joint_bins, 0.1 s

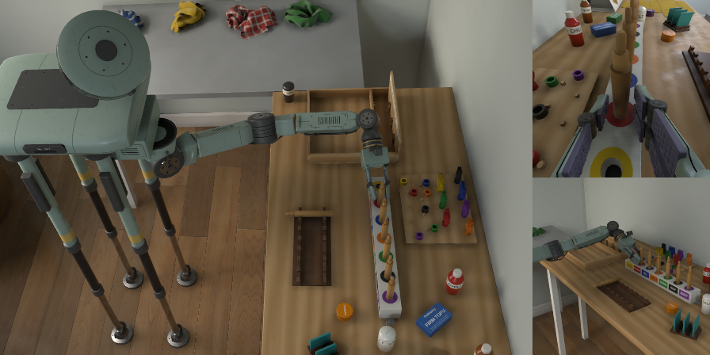R joints -35 77 63 50 60 81 72, 920 -66 84, 12 -87 -48, -99 -13 0, 32. Torso joints 615. Base. Camera 718 -1300 1680, -8 63 -77, 100 4 -7

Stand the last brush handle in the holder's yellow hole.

126 130 128 128 128 132 130 60 128 128 128 128
